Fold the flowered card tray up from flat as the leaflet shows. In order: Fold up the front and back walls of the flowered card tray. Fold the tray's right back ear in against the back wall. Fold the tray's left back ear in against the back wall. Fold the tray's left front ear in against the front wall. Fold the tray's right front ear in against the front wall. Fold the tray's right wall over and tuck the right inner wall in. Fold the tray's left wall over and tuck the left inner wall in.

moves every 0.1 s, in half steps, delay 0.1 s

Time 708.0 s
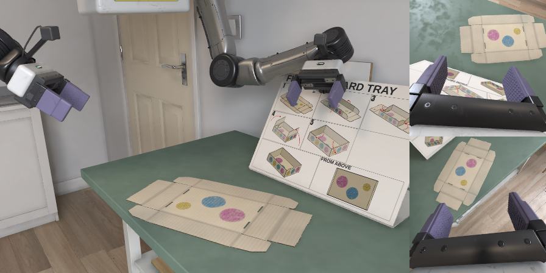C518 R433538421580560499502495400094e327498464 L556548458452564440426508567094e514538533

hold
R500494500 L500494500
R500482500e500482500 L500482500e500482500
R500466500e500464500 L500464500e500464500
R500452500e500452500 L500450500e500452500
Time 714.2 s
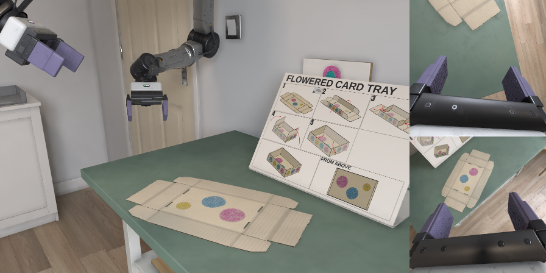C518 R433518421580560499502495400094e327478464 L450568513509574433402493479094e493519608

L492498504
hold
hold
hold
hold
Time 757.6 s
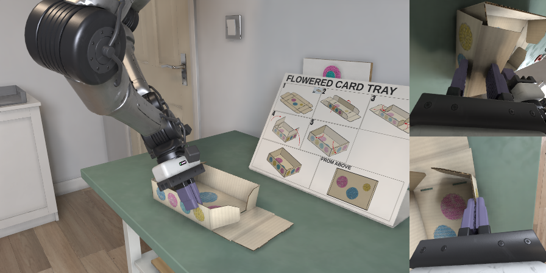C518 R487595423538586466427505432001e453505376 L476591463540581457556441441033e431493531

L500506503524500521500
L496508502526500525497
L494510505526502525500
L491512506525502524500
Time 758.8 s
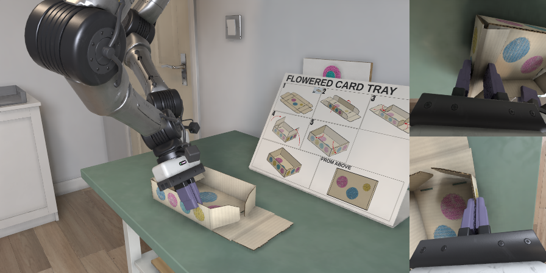C518 R487595423538586467427505432001e453505376 L475594464513598486567481428024e442504533

L500522500515500514500
L500524500513500513500
L503524500511500508500
L504526498508500506500
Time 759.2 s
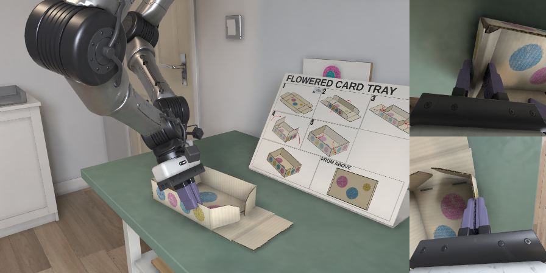C518 R487595423538586467427505432001e453505376 L475599464502600497568496427024e445507527

L500522500505500504495
hold
L498504503
L498500503500500500495
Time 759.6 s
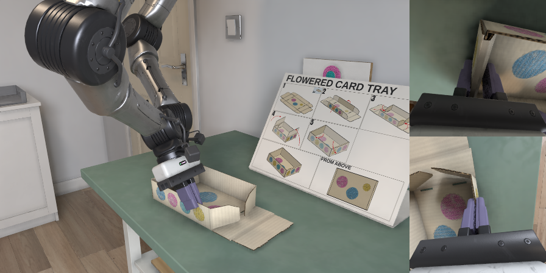C518 R487595423538586467427505432001e453505376 L475602464500600500568500427020e448508524

L496498505
L495496506499500502495
L495496506
L496496505502500501495
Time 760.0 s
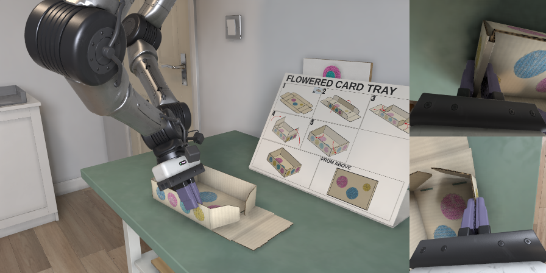C518 R487595424537587467427505432001e453505376 L474602464500600500568499427015e447508525

L498496503
L500496500500500500497
hold
R501502498 L501498498500500500497
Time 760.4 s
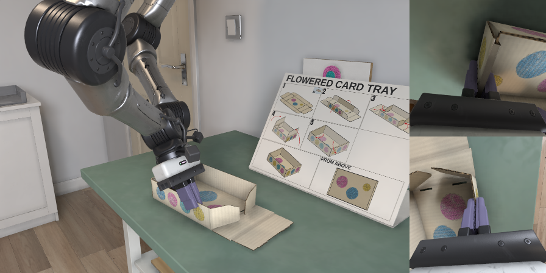C518 R487595424537587467427506432001e453505376 L474602465500600500568500427006e447508526

hold
hold
L501502498500500500504
L501506498
L501510498
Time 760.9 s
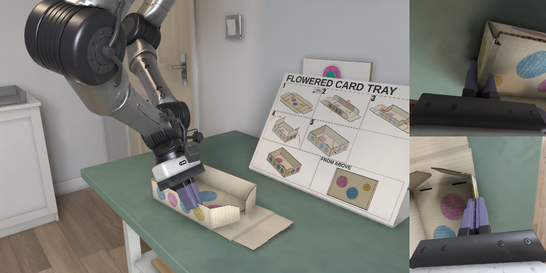C518 R487595423538586467427506432001e453505376 L474602465500600500568500427006e447508526

L500510500500500500500
L500512500
L500516500
L500518500
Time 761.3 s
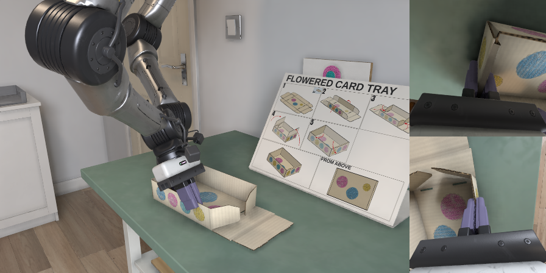C518 R487595423538586467427505432001e453505376 L474602465499600499568500427006e447508526

L500520500
L500520500
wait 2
R501500498
hold
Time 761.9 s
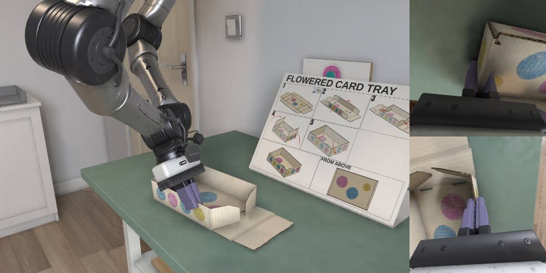C518 R487595423538586466427505432001e453505376 L474602465499600500568500427006e448508525

hold
hold
hold
hold
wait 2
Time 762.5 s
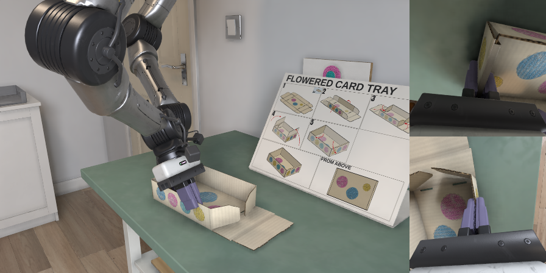C518 R487595423538586467427505432001e453505376 L474602465499600500568500427006e448508525

R501500498500500500529 L500510500
L500502500
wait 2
R500496500
R499492502
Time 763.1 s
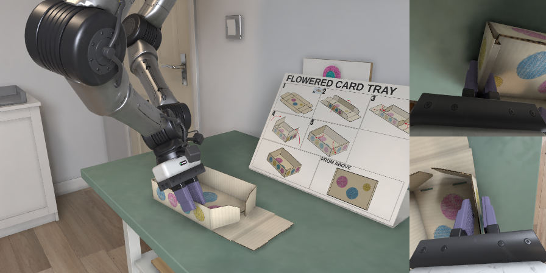C518 R488595423538586466427505432017e453505376 L474602465500600500568500427006e447508525

R499478502
R499464502
R500456500
R501456498502502501500
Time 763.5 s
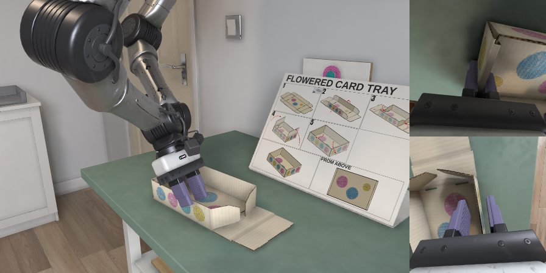C518 R487591424538586467427505432030e452503374 L474602465500600500568500427006e447508525

R512462494506514502500
R521470489511528506500
R532482484512536507500
R536490480512538507500
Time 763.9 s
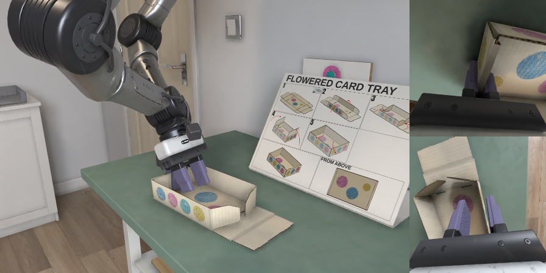C518 R489583423532589467421506439030e451500371 L474602465500600500568500427006e447508525

R537494481512536507500
R537496481514536508497
R539498482515536507500
R539500482515536507495
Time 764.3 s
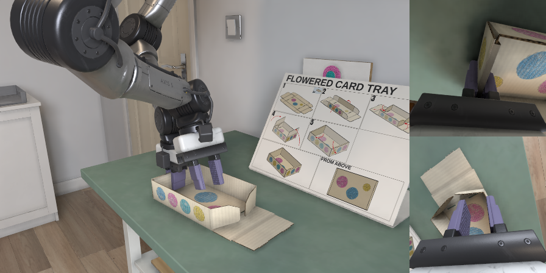C518 R497581418519593469407506463030e453500369 L474602465499600500568500427006e447508525

R537502481514536508494
R537502481514536508500
R539502482512536507494
R539504482512536507500
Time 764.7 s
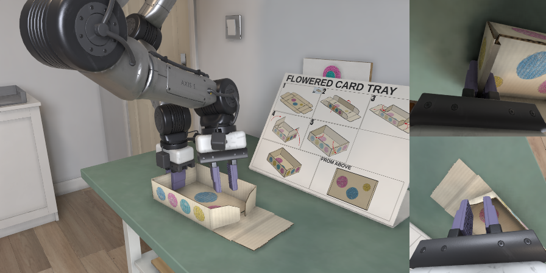C518 R505581415506597475401503489021e456501368 L474602465499600500568500427006e447508525

R539506482514538508495
R539506482514538508500
R539506482514536508497
R538508484512536507500
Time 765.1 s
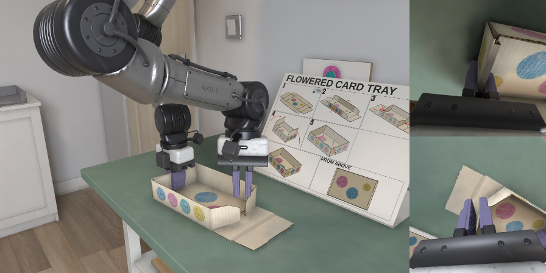C518 R513582411495599484401498516010e459503368 L474602465499600500568500427006e447508525

R538510484514536505497
R539512485515536507500
R538512484514536508500
R538514484514536508500
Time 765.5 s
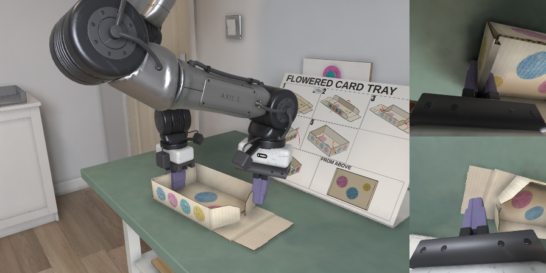C518 R521584408488599497409490540000e463505369 L474602465499600500568500427006e447508525

R535518484512536507500
R534524485512536507500
R527530491514536508500
R520534493514534505500
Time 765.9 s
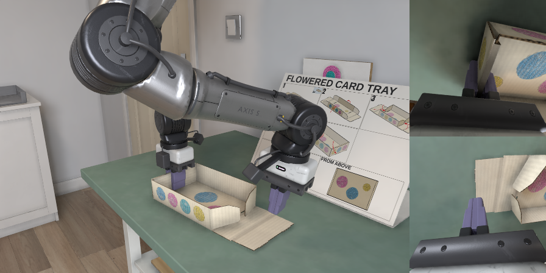C518 R528588404483598510423481560000e467509372 L474602465499600500568500427006e447508526

R512522497508522503500
hold
R501500498
hold
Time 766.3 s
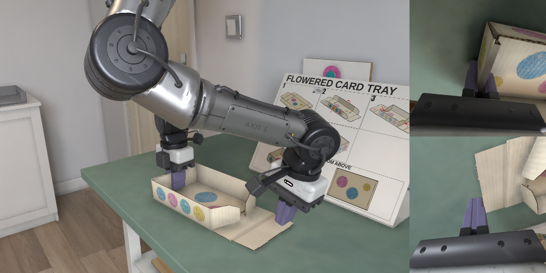C518 R531592404482597519434474571000e469511375 L474602465499600500568500427006e447508525

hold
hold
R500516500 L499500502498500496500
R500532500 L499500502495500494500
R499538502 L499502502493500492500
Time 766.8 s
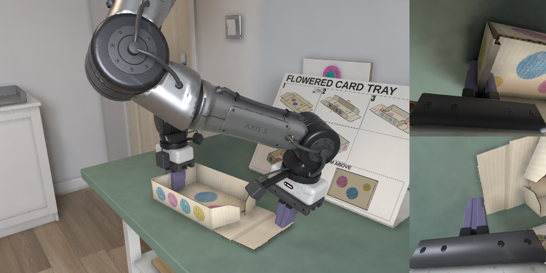C518 R531594403482597518434474571000e469512375 L474602465501600498568498427006e447508526

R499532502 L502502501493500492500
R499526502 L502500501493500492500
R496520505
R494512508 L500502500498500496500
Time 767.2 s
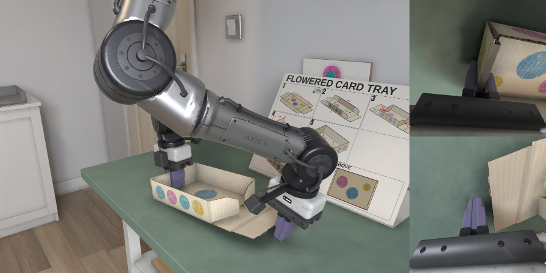C518 R531600404482597519434474571000e471514377 L474602465505600494568492427006e446508529

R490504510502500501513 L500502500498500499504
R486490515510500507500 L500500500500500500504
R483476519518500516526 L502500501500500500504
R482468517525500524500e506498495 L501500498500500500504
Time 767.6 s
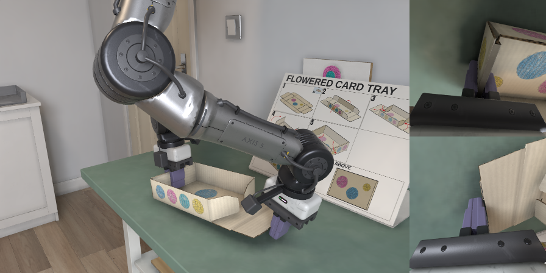C518 R528600407479595523435469569000e471514378 L474603465506600493568491428006e446508529

R481464518528500526538
R478470526529500527500
R476478525529500527500
R479488524529500527500
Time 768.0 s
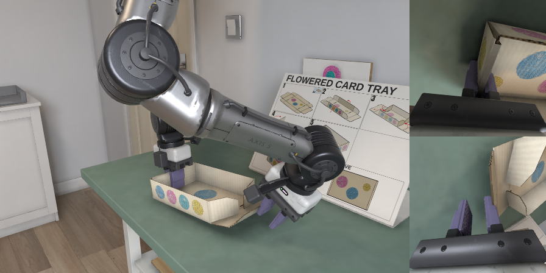C518 R525594410465586538441448562024e472514377 L473603465506600494568492427006e446508529

R475496526529500527500
R473504529529500527500
R473508529528500526500
R475510529525500524500
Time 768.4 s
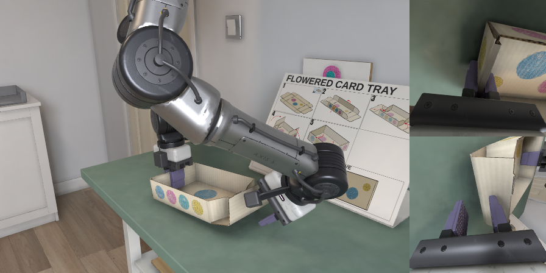C518 R520593415448565556455424547038e477516379 L473603465506600494568491427006e446508529

R475508526518500519500
R483498519512500511500 L500500500500500500500
R486490512505500506497 L500500500503500502500
R491486508503500502500 L501500498505500504500
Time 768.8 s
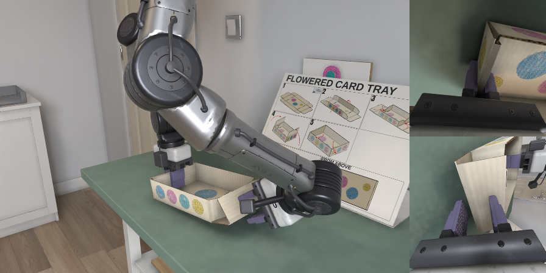C518 R516593420441551563465414537038e480518382 L474603465506600493568491427006e446508529

R490486510502500501495 L501500498506500505500
R490488513500500500500 L501500498506500505500
R485492516498500499500 L501500498507500508500
R480496523495502496500 L504500495508500509500
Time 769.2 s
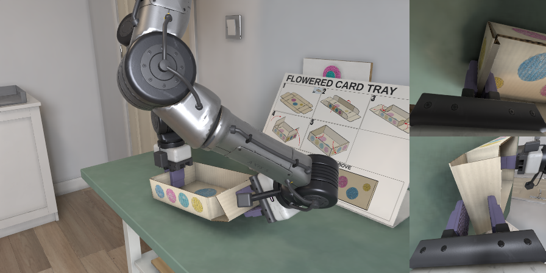C518 R514591421441552562464414538034e478517382 L473602465504600495568494427007e446508528

R475498526492500494500 L504502495511500508504
R471498531487500487500 L506502492510500507504
R467498533479500481500 L510500490
R467500533475500476500
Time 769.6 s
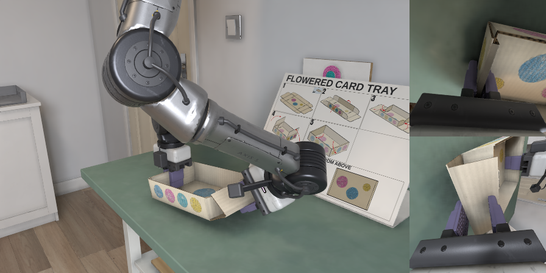C518 R512590424446561558458421545034e472516382 L473603466502600498569497427007e446508528

R481502521472502474500 L502500497505500504504
R492504511472500474500 L500500500
R495506506472500474500
R500508500472500474500
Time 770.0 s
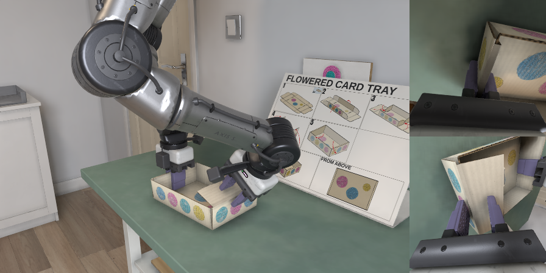C518 R507591429459580544445440558033e462513382 L474603465500600500569500427006e448508525

R501508498472500474497e465490516
R504506498474500475500
R505508496474500475500
R505510496477500477500
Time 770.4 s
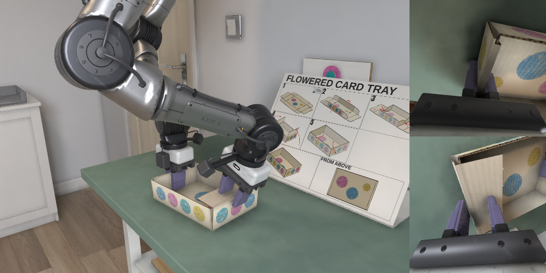C518 R508592428474593527437463568031e455510385 L474603465500600500569500427006e448508525

R502512497482500481495
R501514498482500484500
R501518498482500484497
R500522500482500484500
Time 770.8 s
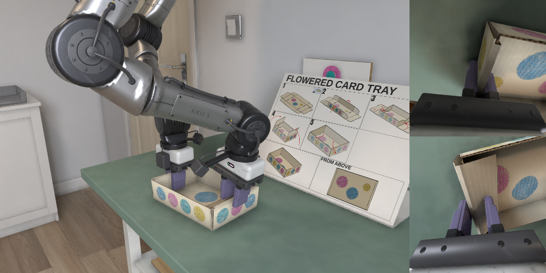C518 R508594428487598513433481572024e451509388 L474603465500600500569500427006e448508525

R500522500484500485500
R500522500487500487500
R499524502490500490500
R496528502492500494500
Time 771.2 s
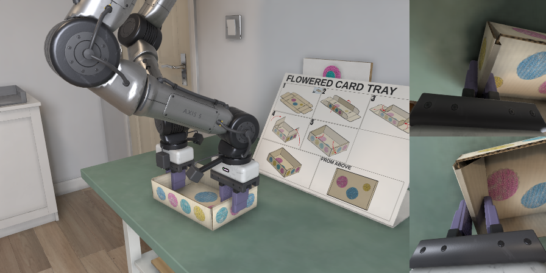C518 R508598428497600503432495573023e448510392 L474603465500600500569500427006e448508525

R496524502494500495495
R499514502
R501506498498500499495
R505500496
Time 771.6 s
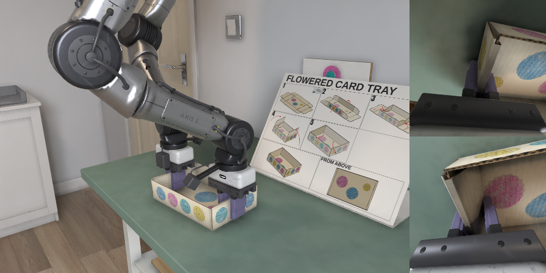C518 R508602429500600500432500573020e448510395 L474603465500600500569500427006e448508525

R508498493500500500495
R508496493
R506496492498500499495
R505496494
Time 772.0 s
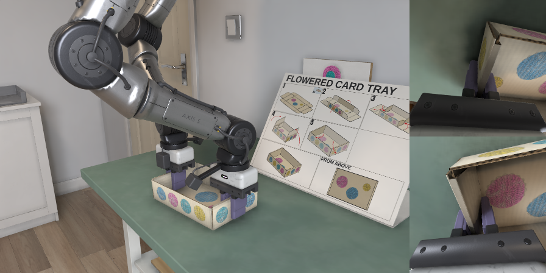C518 R509602428499600500431499573013e449511395 L474603465500600500569500427006e448508525

R504496495498500499496
hold
R501498498500500500497
hold
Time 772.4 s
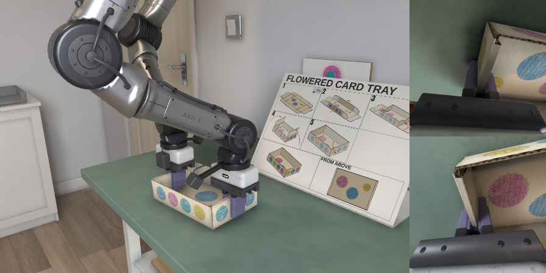C518 R509601427500600500431500573006e449510394 L474602465500600500569500427006e448508525

hold
R500504500 L499500502500500500513
R500508500500500500504 L500500500
R503510500
R503508500
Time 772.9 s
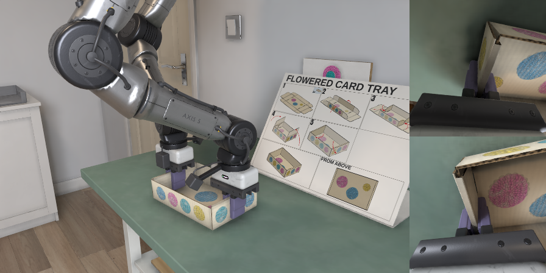C518 R509602427500600500432500573006e449511394 L474602465501600500568499427006e448508525

R503510500 L500496500
R501514498 L502488501
R501516498 L502470501502500501500
R501518498 L502452501505500504494
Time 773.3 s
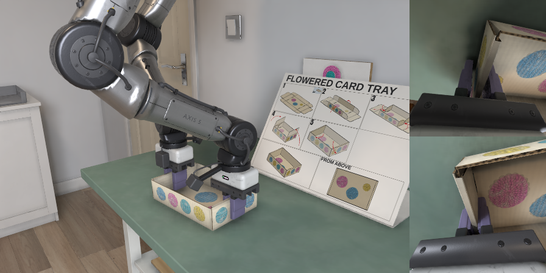C518 R509602427500600500432500573006e449511395 L474602465500600500568500427019e447508526

R501518498 L500442500507500508500
L502444501510500510500
L504466501510500507500
L502488501
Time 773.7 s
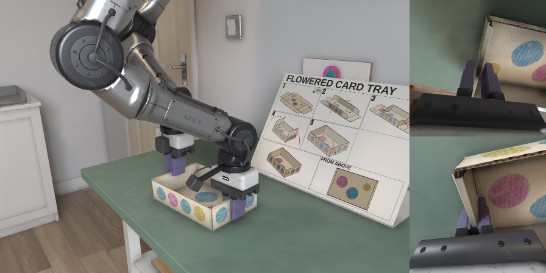C518 R509603427500600500432500573006e449511395 L474592465496600503568505427016e443504526

hold
L500500503500500500496
hold
L502500501500500500497
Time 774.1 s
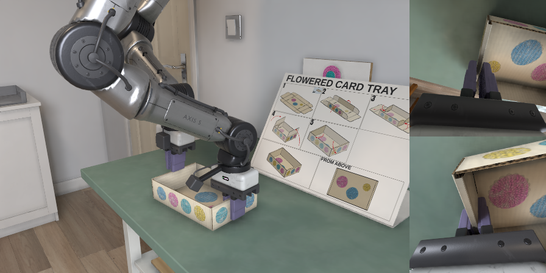C518 R509603427500600500432500573006e449511395 L474589465494600506568509427008e442504525

hold
hold
L502504501
L500508500
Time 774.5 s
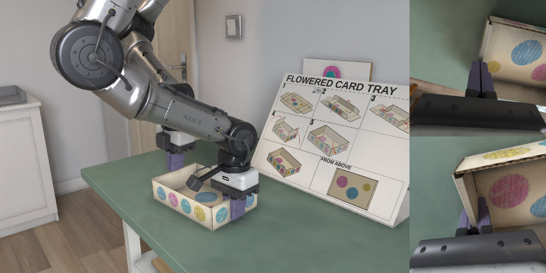C518 R509603427500600500432500573006e449511395 L474589465494600506568509427000e443504525

L501510498
L503510500
L502512501
L500514503
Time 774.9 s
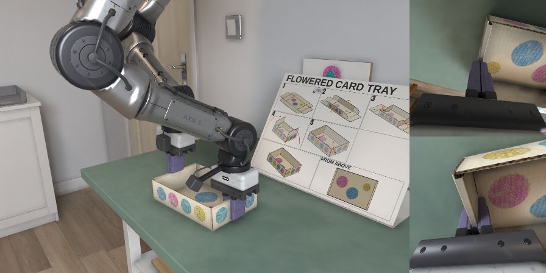C518 R509603427500600500432500573006e449511395 L474591465494600507568509427000e443505524

hold
L500514503
hold
hold
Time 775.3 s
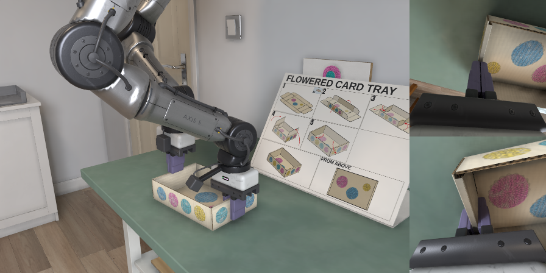C518 R509603427500600500432500573006e449511395 L474591464494600506568509427000e443505524

hold
R500508500500500500524 L502508501
R500502500 L500500500
R500500500 L500488500498500499500
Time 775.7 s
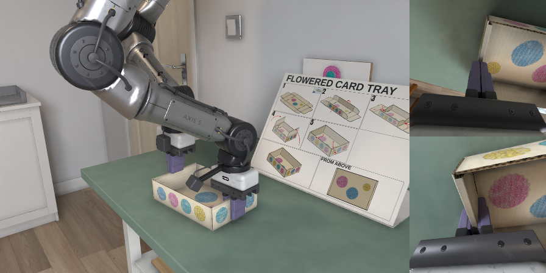C518 R509603427500600500431500573006e449511395 L474591464494600507568509428000e443505524

L500476500495500496508
L499468502492500491500
R500496500 L499466502488500489513
R500472500 L499466502487500487500
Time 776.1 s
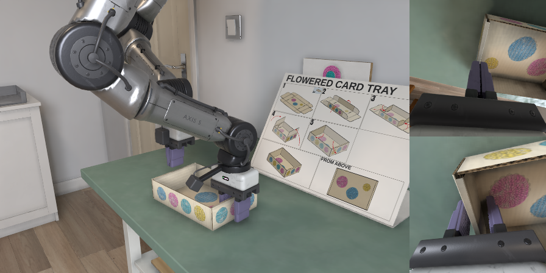C518 R509603427500600500432500573030e449511394 L474587465497600504568505427000e441503527

R500444500 L498468503485500486511
R501420498 L496470505485502486500
R505408494500500500507 L495470506485500486507e478480536
R513402487 L494470508485500486500
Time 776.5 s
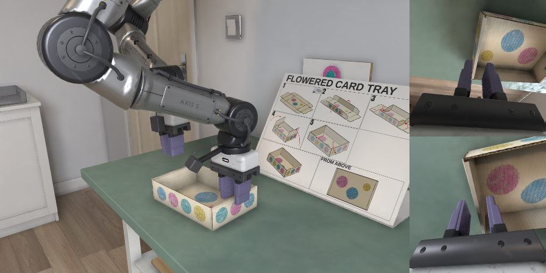C518 R509590427500600500431500573030e446508392 L473579466507599492568490427024e437500534

R517406481500500500510 L491470508485500486507
R523422477 L492472511485500486500
R524440475 L489474512485500486506
R517466481 L487476513485500486500
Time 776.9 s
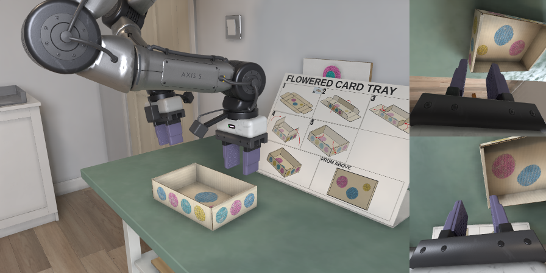C518 R513572423500600500431500573040e444504386 L472573467517597482566475429038e433495542

L487478513487500487500e497488543
Le504498531
L498496503
hold
